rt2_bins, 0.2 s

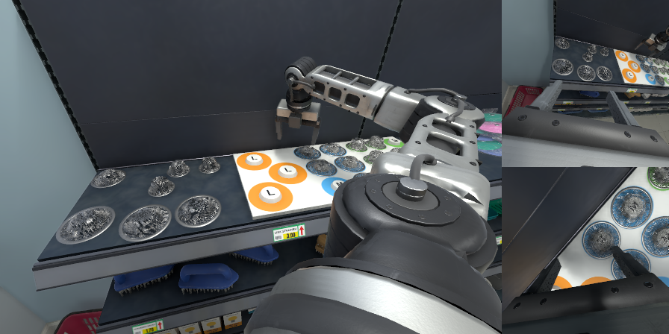R 284 -661 1093, 6 -32 -94, -99 -17 -1, 97. L 374 -5 1247, 38 -73 -57, -84 -53 12, 83. Base. Head -58 33. Camera 87 -75 1372, 45 -71 -54, -85 -53 0

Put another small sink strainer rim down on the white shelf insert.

0 151 156 130 119 126 126 30 128 128 128 128 128 128 62 128 128 128 128 128
